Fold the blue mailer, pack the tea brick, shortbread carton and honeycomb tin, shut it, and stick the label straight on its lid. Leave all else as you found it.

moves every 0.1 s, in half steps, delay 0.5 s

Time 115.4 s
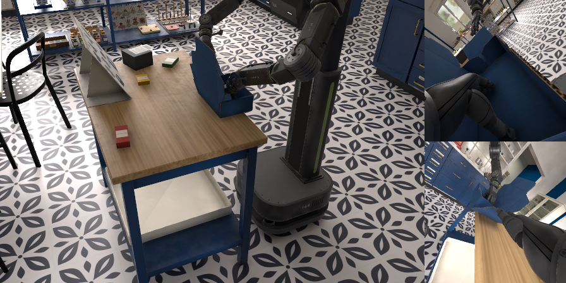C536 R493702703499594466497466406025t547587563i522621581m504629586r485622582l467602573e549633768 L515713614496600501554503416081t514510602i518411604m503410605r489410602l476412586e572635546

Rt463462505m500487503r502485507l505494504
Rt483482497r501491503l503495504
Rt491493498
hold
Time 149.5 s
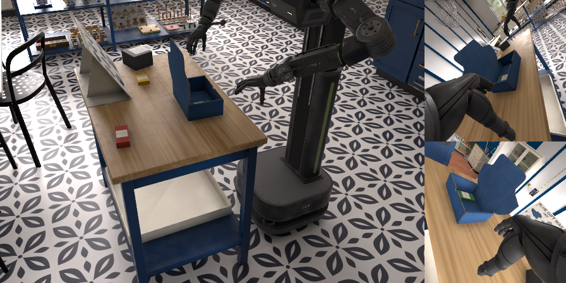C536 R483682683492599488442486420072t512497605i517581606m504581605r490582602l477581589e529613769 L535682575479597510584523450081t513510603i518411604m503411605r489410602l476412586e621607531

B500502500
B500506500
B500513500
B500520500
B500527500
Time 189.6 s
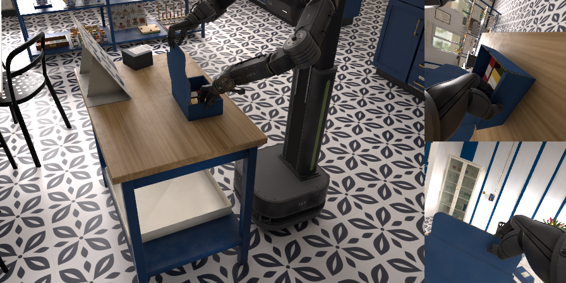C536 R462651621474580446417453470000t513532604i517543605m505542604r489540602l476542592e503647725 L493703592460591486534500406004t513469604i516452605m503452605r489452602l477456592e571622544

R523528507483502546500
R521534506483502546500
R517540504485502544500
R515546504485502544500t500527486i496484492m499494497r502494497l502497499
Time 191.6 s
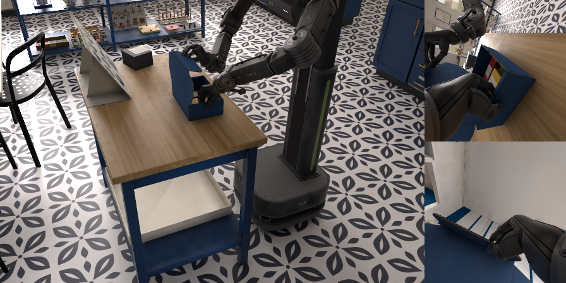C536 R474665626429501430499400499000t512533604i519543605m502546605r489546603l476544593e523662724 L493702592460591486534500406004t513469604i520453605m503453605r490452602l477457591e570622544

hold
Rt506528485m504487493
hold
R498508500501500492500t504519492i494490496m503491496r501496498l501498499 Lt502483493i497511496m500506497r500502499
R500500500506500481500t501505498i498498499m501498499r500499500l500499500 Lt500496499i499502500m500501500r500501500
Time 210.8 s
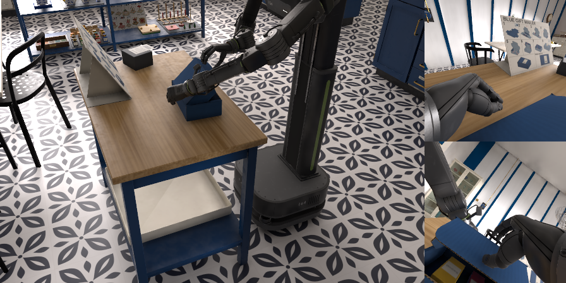C536 R496672623446574459431434472040t513513605i518566606m504565605r489566602l477567592e540669723 L459698605486573567598501520000t512465604i518458605m503459605r489458602l477456592e550627560

R479540492t500499500
R471540489m499504503e483498490 L504502503i499503499
R477524493t500501500
Rm499500500
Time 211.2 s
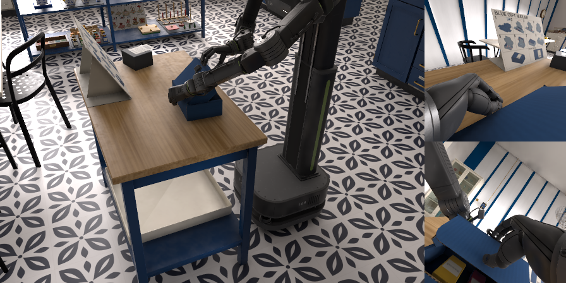C536 R496675623446573459431434472039t513514604i518566606m504565605r489566602l477567592e540669723 L461701608489574566599500516000t513464604i518457606m503458605r489458602l477456592e549629563

hold
Rt499501500m500499499 Lt500499499
Ri499499500 Li500502499
hold
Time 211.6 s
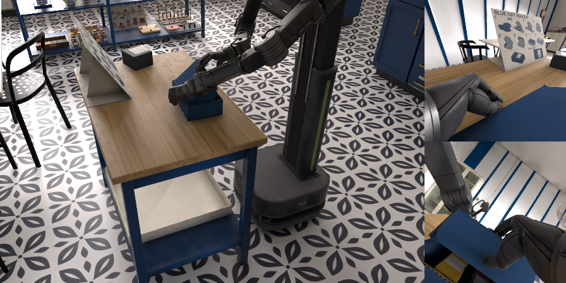C536 R492681622446573458431434472041t513512604i518566606m504566606r489566602l477567592e540669722 L461701608489574566599500516000t513463603i518457606m503458605r489458602l477456592e549629563

R502502502 Lt500500499
R506504503m500499500
R509512505500498500500
R511522505t498502500i500498499
R511530505m500498500
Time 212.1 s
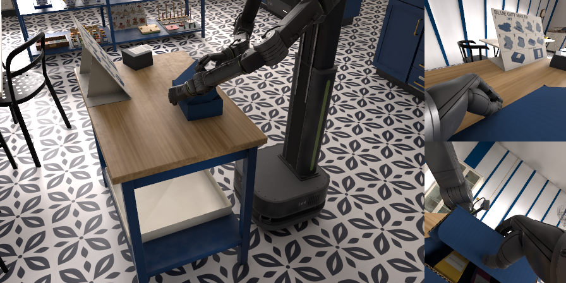C536 R492682622447574458431434472041t513513604i518566606m503566605r489566602l477567592e538669722 L461701608489575566599500516000t512463603i518457606m503458605r489458602l477456592e549629563

R511534505 Lt500500499i501500500
R513536505i501498500
R513536505m501498500r501500500
R513526510503500494500t499504500i500499501l500499500 Lt499501500
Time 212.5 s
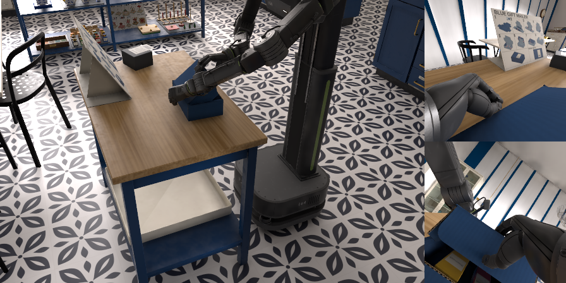C536 R492682622447574458431434472041t513512604i517566606m503567605r489566602l477567592e539669723 L461701608489575566599500516000t512464603i518458605m503458605r489458602l477456592e549628563

R514510518512498480500t500510499i500497500m500498500l500495500
R519504522517496472500t501510499
R522510519517494472500m499497499r499499500
R524522515512496478500i499495499m500495499l500498500
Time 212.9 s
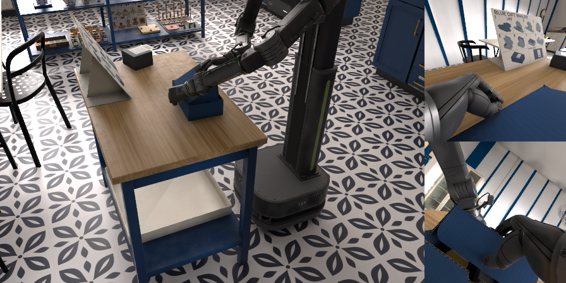C536 R494687623447574458431434471043t513511605i517566605m503567605r489567602l477567592e541669724 L461701608489575566599500516000t512464602i519458605m503458605r489458602l477456592e549629563

R519530510t500504499l500498500 Lt500498499
R515536506t499494501i500502501m500498500l500505500e502500502 Li500499500
R510538503t499493501i500504501
R506532501m500498500
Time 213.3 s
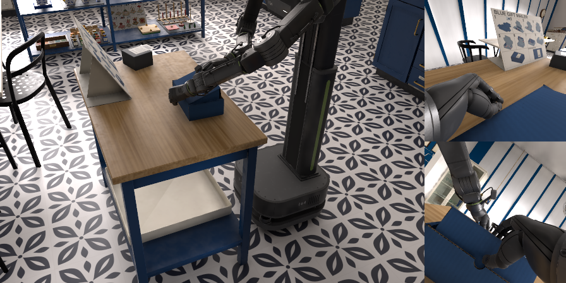C536 R496691625454580461426441468039t513515604i518566605m504568606r490567602l477564592e541669725 L462701608489574566599500516000t512465603i519458605m503459605r489458602l477456592e549629563

R504522502i500501500 Li500499500
Rm500496500 Lt500497500
Rm500496499
Rm500495499 Li500499500
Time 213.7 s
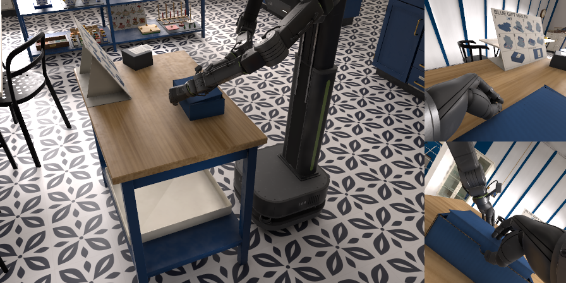C536 R500695627462585465422450464032t513520604i517563605m504567605r489566602l477562592e542669727 L462701608489574566599500516000t512466603i519459605m503459605r489458602l477456592e549629563

Rm500494499
R502494502t500503500i500497500m500495500r500497500l499497500 L500496500498502500500
R503460512498498502500t500505500i500495500m500494500r500495500l499495500 L491474491492514503500
R505424522497498506500t500505500i500494500l500495500 L484454484489524505500
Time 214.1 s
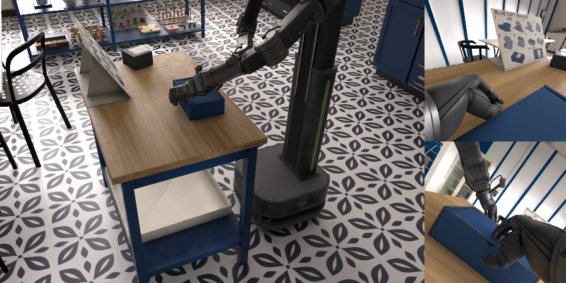C536 R500699627462585465422450464041t512513605i517566606m504568606r489566602l477567592e543669727 L462701608489574566599500516000t512466603i519460605m503459605r489458602l477456592e549629563

R504428520497498508500t500505500i500495500m500495500r500495500l500496500e529498521 L486456484489522505500
R503456512t500501500i500498500m500499500e569510502
Rt501507498i500496499m500497499e603516482
Rt500501500i500498500m500499500e615516470
Rt500507498i500495499m500497499e618510462 L502496500
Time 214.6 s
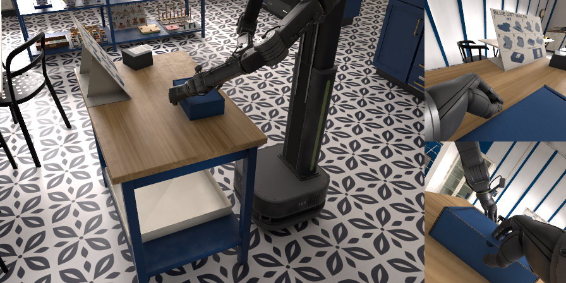C536 R500698627462585465422450463037t512515605i517564606m504565605r489564602l477565592e542669728 L461700608490575565599501514000t511466603i519460605m503459605r489458602l477456592e549628562

R487490528498500504500t500498500i500501500m500498500e581500490 L501480494496508502500t500500499i501496501m500498500r500498501l499497500
R465474563495498509500t500498500e531488539 L502454486489522505500t500509500i501488502m500489501r500491501l499491501
R447464593493496513500e489476580 L506432479483532508500t500516501i500480502m500484502r500483501l499485500
R436464608494496515500t500498501e470466598 L512422478481536508500t501516501i501480501m500484500r500486500l501485500
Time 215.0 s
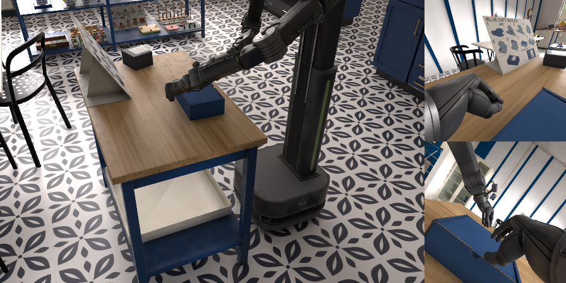C536 R501689630460584463424447463028t513520604i517559605m504561605r489559602l477561592e551670729 L460695605495578562600503505000t511466603i519460605m503459605r489458602l477456592e548626562

R433466613494496517500e466458603 L520418480479538511500i499490498m500489499r501492499l501490499
R431468611494496517500e469452596 L526418479479540511500i499494498r500495499l501494499
R431468611494496517500e478448589 L534422482479540509500
R431468611494496515500e487448578 L540424483481540508500
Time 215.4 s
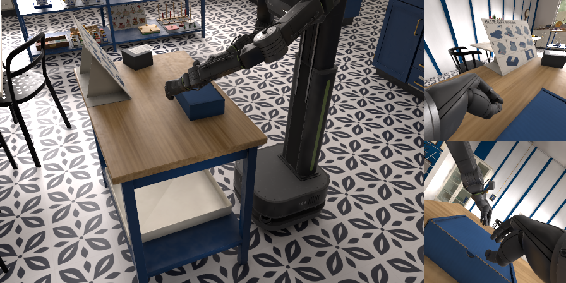C536 R499687633458583462425445463024t513522604i517557605m504559605r489559602l477561592e565670728 L460692604496579561600505500000t511467603i519458605m503456605r489455603l476453592e548624561

R431468611494496515500e496450565 L544426485481540508500r500499500
R431470611494498517500e504458552 L547426486481540508500t500499501i500501500
R431470611494498517500 L549426488479540509500
R433470613494498517500 L549428488479540509500
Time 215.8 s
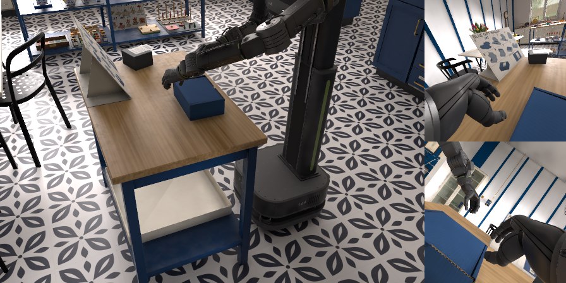C536 R487681652452577458431437463026t513520605i517558605m504558605r489559602l477561592e560663745 L462679600503586550597509478030t512482604i518441606m503440605r490441602l477439592e549614555

R433470613494496515500 L549428486481540508500
R431470613494496515500 L549428486481542508500
R431470613494496515500 L549428486481540508500
R431470613494498517500 L549428486479540509500
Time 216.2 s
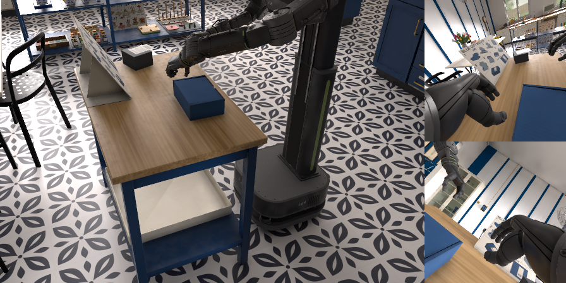C536 R474676670447571453438430464026t513520605i517558605m504558605r489559602l477561592e559654758 L469667597509592538589510455032t512483604i518439605m503439605r489439602l477437591e553605550

R431470611492498517500 L549428488479540509500
R431470611492498515500 L549428488481540508500
R431470611494498515500 L539446491485532506500
R431468611494498515500 L524468495
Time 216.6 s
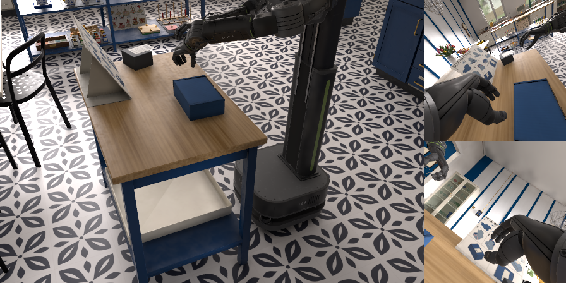C536 R462671689443564449445424465026t513520605i517558605m504558605r489559602l477561592e560650762 L477655594511596524576508435030t512482605i518440605m503439605r489439602l477437591e557598546

R431468611494496515500e435498494 L510486497
R431468611494496515500e425494493
R431470611494496515500e414486492
R432470609494498515500
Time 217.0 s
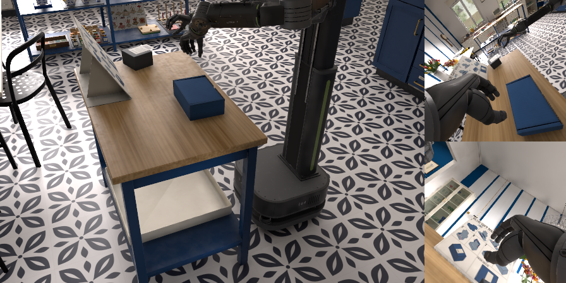C536 R450665708439557445453418467026t513520605i517558605m504558605r489559602l477561592e557651762 L485643591509599510559503419030t512482605i518440605m503439605r489439602l477437591e562591543

R448474585495500513500
R472484550
hold
hold
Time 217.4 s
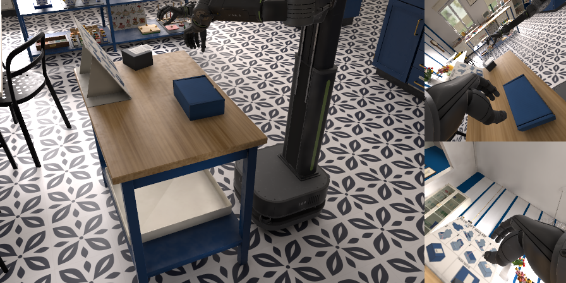C536 R438660727436549441462413470026t513520605i517558605m504558605r489559602l477561592e546650761 L487639591508599505552500414030t512482605i518440605m503439605r489439602l477437591e563589543

hold
hold
hold
hold
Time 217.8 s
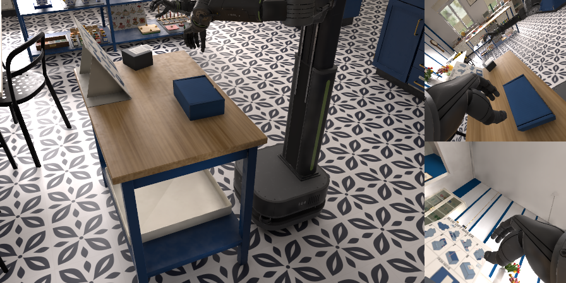C536 R428656742433542439469409472026t513520605i517558605m504558605r489559602l477561592e533646760 L487639591509599505552500414030t512482605i518440605m503439605r489439602l477437591e563589543

R504498498 L504500498
R503496496
hold
hold
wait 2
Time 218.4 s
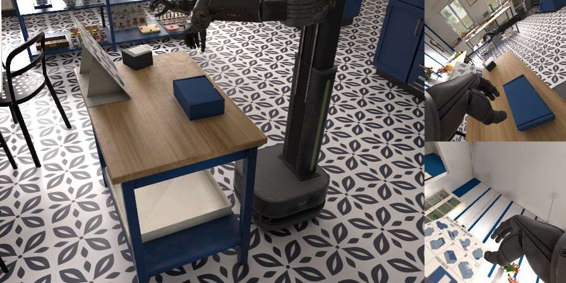C536 R427656742433542439469409472026t513520605i517558605m504558605r489559602l477561592e533646760 L487639591509599505552500414030t512482605i518440605m503439605r489439602l477437591e563589543

R504502500 L502504500
R504512500e496514498 L504514500e496508502
R504528500e496528498 L504528500e496524502
R502544500e496542498 L504544500e498540502
R502556498e494550497 L502556500e496554502
R502558498e493554495 L502560500e496556500
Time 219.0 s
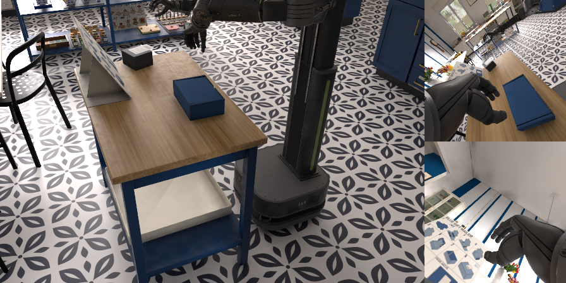C536 R427656742433542439469409472026t513520605i517558605m504558605r489559602l477561592e533646760 L487639590509599505552500414030t512482605i518440605m503439605r489439602l477437591e563590543

R502552498e496552497 L502554498e498554500
R504548500e496550498 L502550498e498552500
R504544500e498548500 L504546500e498548500
R504546500e498548500 L504548500e498550502
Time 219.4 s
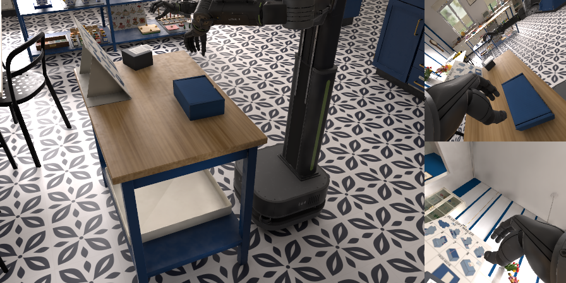C536 R428660742433542439469409472026t513520605i517558605m504558605r489559602l477561592e533650760 L488644590509599505552500414030t512482605i518440605m503439605r489439602l477437591e563593543

R502546500e496548500 L504546500e498548502
R502548500e496550500 L502548500e498550502
R502550498e496552498 L502550500e498552502
R502548498e498552498 L502550500e498554500
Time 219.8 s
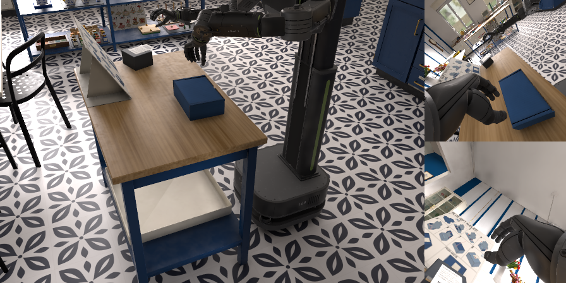C536 R427670742433542439469409472026t513520605i517558605m504558605r489559602l477561592e532659759 L487654590509599505552500414030t512482605i518440605m503439605r489439602l477437591e563602543

R504548498e498552498 L504550498e498552500
R504546500e498550500 L504548498e498550500
R504548500e498550500 L504548500e498550500
R502542500e498548502 L502544500e498548502
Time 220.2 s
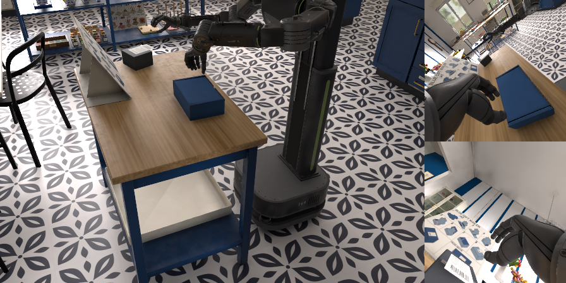C536 R427678742433542439469409472026t513520605i517558605m504558605r489559602l477561592e532667759 L487662590509599505552500414030t512482605i518440605m503439605r489439602l477437591e563610543

R502532500e500544504 L502534500e498544502
R502518500e500530504
hold
hold
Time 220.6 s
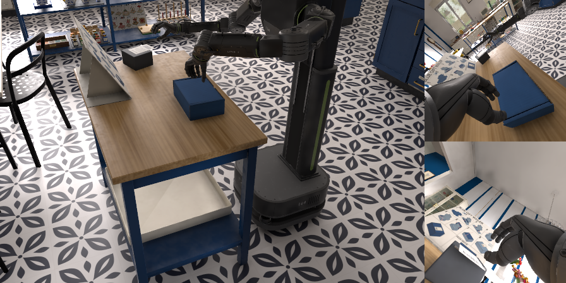C536 R428687742433542439469409472026t513520605i517558605m504558605r489559602l477561592e533676759 L487671590509599505552500414030t512482605i518440605m503439605r489439602l477437591e563619543

hold
R490506487
R477512475
R466516466500498500500
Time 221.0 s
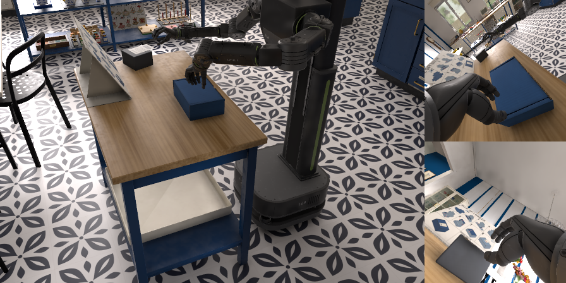C536 R427693742433542439469409472026t513520605i517558605m504558605r489559602l477561592e533683760 L487677590509599505552500414030t512482605i518440605m503439605r489439602l477437591e563626543

R461516462
R461512460
R463508462
R475504473
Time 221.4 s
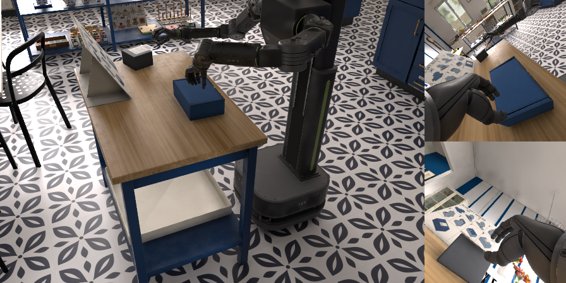C536 R427694741433542439469409472026t513520605i517558605m504558605r489559602l477561592e532684760 L488677590509599505552500414030t512482605i518440605m503439605r489439602l477437591e563626543

hold
hold
Rt500503500i500498500m500498500r500498500l500497500
Rt500505500i500496500m500496500r500495500l500495500
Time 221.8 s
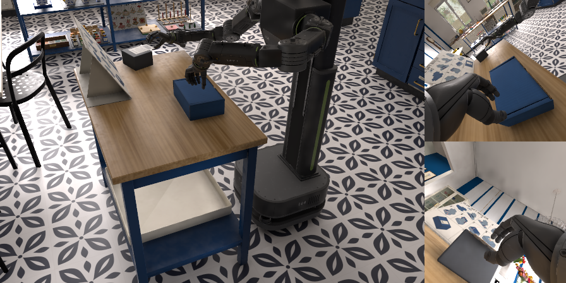C536 R420697735433542438469409472026t513520605i517558605m504558605r489559602l477561592e525685755 L487677590509599505552500414030t512482605i518440605m503439605r489439602l477437591e563626543

Rt500505500l500495500
Rt500505500i500496500m500496500r500495500l500495500
Rt500505500i500496500m500496500r500495500l500495500
Rt500504500i500496500m500496500r500495500l500495500
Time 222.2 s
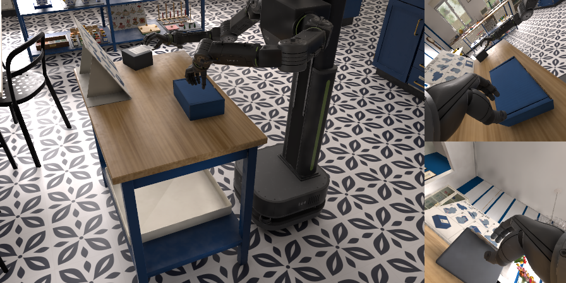C536 R417697732433542438469409472026t513520605i517558605m504558605r489559602l477561592e522685752 L487677590509599505552500414030t512482605i518440605m503439605r489439602l477437591e563626543

Rt500505500i500496500m500496500r500495500l500495500
Rt500505500i500496500m500496500r500495500l500495500
Rt500505500i500496500m500496500r500495500l500495500
Rt500505500i500495500m500496500r500495500l500495500
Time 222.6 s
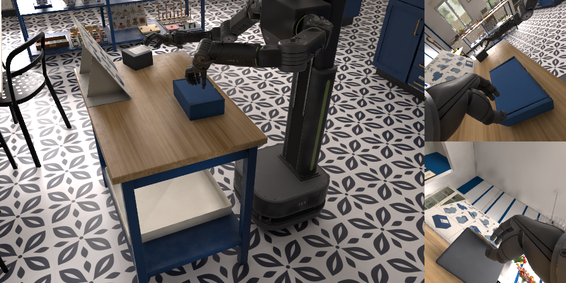C536 R417697732433542439469409472016t513526605i517554605m504554605r489553602l477555592e522685752 L487677590509599505552500414030t512482605i518440605m503439605r489439602l477437591e563626543

Rt500505500i500495500m500496500r501496500l500496500
Rt500503500i500495500m500495500r501500500
Rt500505498i500498499m500499499r501498499l500498500
Rt501512495i500495497m500498498r500497499
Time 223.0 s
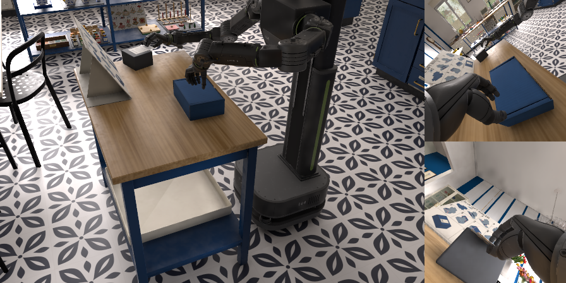C536 R417697732433542439469409472005t513531605i517549605m504549605r489547602l477549592e522685752 L487677590509599505552500414030t512482605i518440605m503439605r489439602l477437591e563626543

Rt502518492i499492496m500497497r500497499
Ri499490496m500495498 L502500500
Rt502516493m500495498r501496498
hold
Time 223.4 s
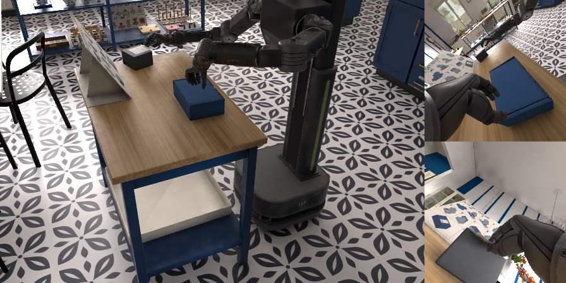C536 R417697732433542439469409472001t513533605i518546606m504546606r490545603l477544592e522685753 L488677590509599505552500414030t512482605i518440605m503439605r489439602l477437591e563626543

hold
R506484503
R513468508
R518454514
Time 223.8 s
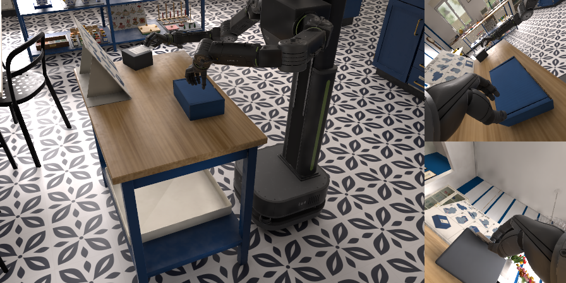C536 R417697732433542439469409472000t513536604i517546605m503547605r489545603l477543592e522685752 L487677590509599505552500414030t512482605i518440605m503439605r489439602l477437591e563626543

R522446517
R520446514t502514494i500490496r500499500
R518444512
R513424510500502500500
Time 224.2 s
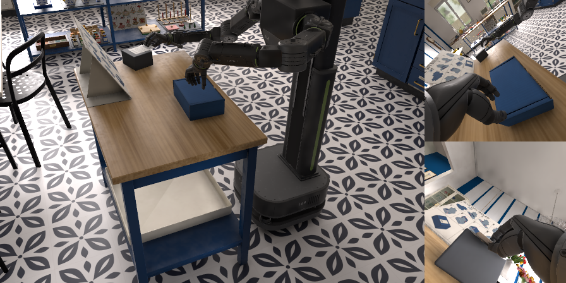C536 R417696732433542439469409472000t513536604i517545605m503546605r490545602l477543592e522684753 L487677590509599505552500414030t512482605i518440605m503439605r489439602l477437591e563627543

R515400506500506500500
R520388496500508500500
R528390479500508502500e535470538
R540416447500508502500e542486527
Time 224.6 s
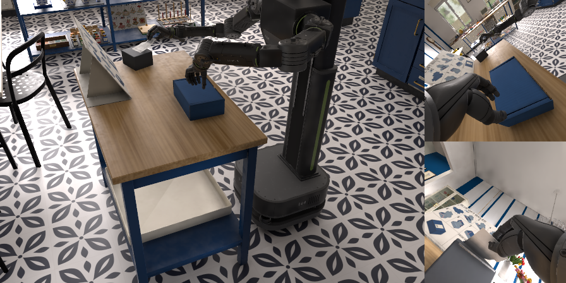C536 R420688735433542439469409472000t513538603i518546605m503546605r490542601l477543592e527682758 L488677591509599505552500414030t512482605i518440605m503439605r489439602l477437591e563626543

R551448419500508502500e548502516
R561476400500508500500e549512508
R564490394500508500500t501513494m501495497e545514503
R566496391498508500500e538514499
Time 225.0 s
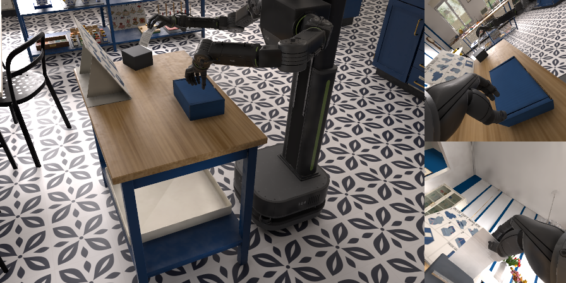C536 R422672736431543441467410472000t513538603i518546605m503546605r490542601l477543592e531677765 L487677591509599505552500414030t512482605i518440605m503439605r489439602l477437591e563627543

R566498391498508500500
R566500391500508500500
R566500391500508500500
R566498391500508500500
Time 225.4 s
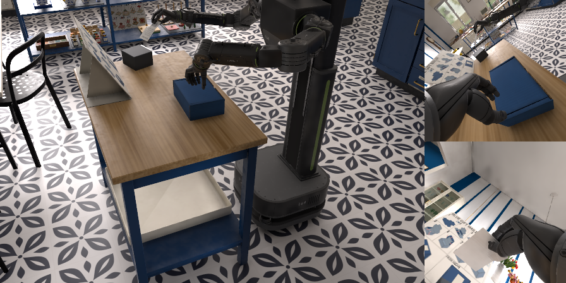C536 R430664723428543445466410473000t513538603i518546605m503546605r490542601l477543592e539676769 L487677590509599505552500414030t512482605i518440605m503439605r489439602l477437591e563627543

R566498391500508500500t501512495i498489495
R566498391500508502500
R564500392500506500500e465522476
R564498392500506500500e456530465
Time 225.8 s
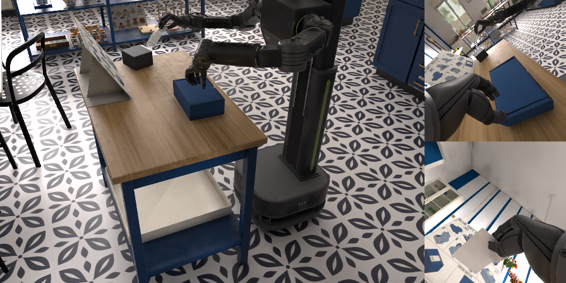C536 R441664705425543449464410476000t513538603i518546605m504546605r490542601l477543592e545677770 L487677590509599505552500414030t512482605i518440605m503439605r489439602l477437591e563626543

R564500392500506500500e454540449
R562502392500508500500
R559502390500508500500
R559502388502508500500
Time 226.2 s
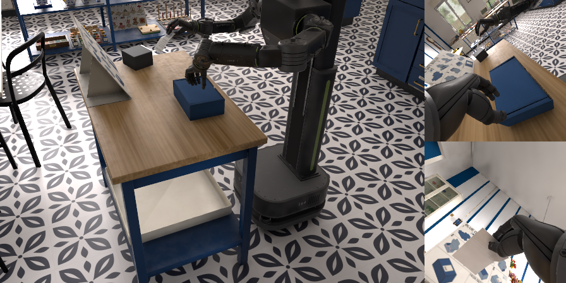C536 R452664686422543454463410478000t513537603i517545605m504546604r490542601l477543592e544679768 L487677590509599505552500414030t512482605i518440605m503439605r489439602l477437591e563626543

R561500388502506500500e483574377
R566496391502506500500e495568372
R570494395500506498500e506560368
R570496395500506498500e518552365
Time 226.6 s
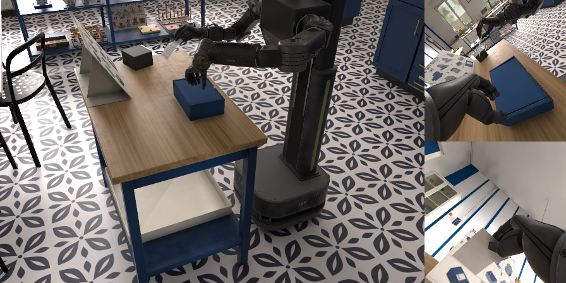C536 R462664668420543458462410480000t513537603i517545605m504546604r490542601l477543592e537686759 L487677590509599505552500414030t512482605i518440605m503439605r489439602l477437591e563627543

R566498393500506500500e526542364
R566498391500508500500e526530368
R560496398500508500500t501509497i500492497m500496499e504512385
R544496428t500503499i500497499m500499500e493502424
